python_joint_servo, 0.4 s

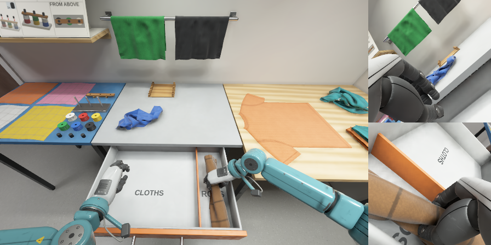R joints 40 40 -57 99 70 -58 -45, 410 -129 677, -2 -4 -100, 8 100 -4, 3, tips 15 41 122, 21 59 125, 4 58 123. L joints 38 61 -88 139 -45 -81 97, 406 208 807, 58 0 -82, -82 1 -58, 10, tips 15 -35 125, 21 -59 125, 4 -60 125. Torso joints 235. Base. Head 0 45. Camera 179 0 1291, 71 0 -71, 0 -100 0
right.servo_j([0.695, 0.701, -0.996, 1.732, 1.229, -1.018, -0.793])
right.gripper.move(0.003)
right.move_thumb(0.015, 0.041, 0.122)
right.move_index(0.021, 0.059, 0.125)
right.move_middle(0.004, 0.058, 0.123)
left.servo_j([0.659, 1.065, -1.543, 2.431, -0.779, -1.411, 1.700])
left.gripper.move(0.010)
left.move_thumb(0.015, -0.035, 0.125)
left.move_index(0.021, -0.059, 0.125)
left.move_middle(0.004, -0.060, 0.125)
torso.move(0.235)
base.move(0.000, 0.000, 0.000)
head.move(0.001, 0.785)

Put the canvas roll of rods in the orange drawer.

right.servo_j([0.694, 0.702, -0.988, 1.719, 1.267, -1.021, -0.817])
right.gripper.move(0.000)
right.move_thumb(0.016, 0.048, 0.121)
right.move_index(0.020, 0.052, 0.123)
right.move_middle(0.004, 0.057, 0.123)
left.servo_j([0.659, 1.066, -1.542, 2.432, -0.779, -1.411, 1.700])
left.move_thumb(0.015, -0.034, 0.125)
left.move_index(0.021, -0.059, 0.126)
left.move_middle(0.004, -0.060, 0.126)
head.move(0.003, 0.784)
